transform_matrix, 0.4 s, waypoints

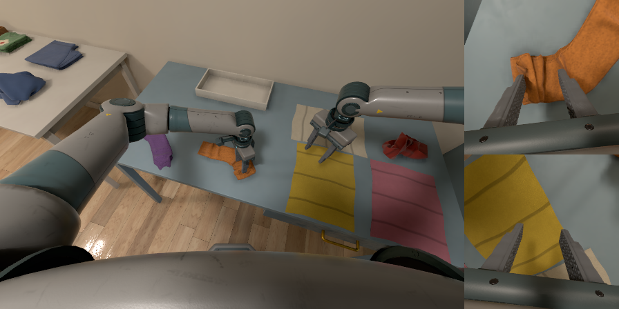R 503 -314 988, 1 0 -100, 84 55 1, 60. L 523 -41 859, -3 -2 -100, 92 39 -3, 54. Base. Head 0 58. Camera 126 -2 1584, 53 0 -85, 0 -100 0
right matrix: -0.545 0.838 0.006 0.503 0.838 0.545 0.002 -0.314 -0.002 0.006 -1.000 0.988; gripper: 0.060
left matrix: -0.390 0.921 -0.030 0.523 0.921 0.389 -0.015 -0.041 -0.002 -0.034 -0.999 0.859; gripper: 0.054
base: 0.000 0.000 0.000
head: 0.000 1.011

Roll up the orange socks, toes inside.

right matrix: -0.545 0.838 0.007 0.502 0.838 0.545 0.002 -0.314 -0.002 0.007 -1.000 0.988
left matrix: -0.389 0.907 0.160 0.501 0.921 0.384 0.064 -0.050 -0.004 0.172 -0.985 0.871; gripper: 0.057
head: 0.002 1.011
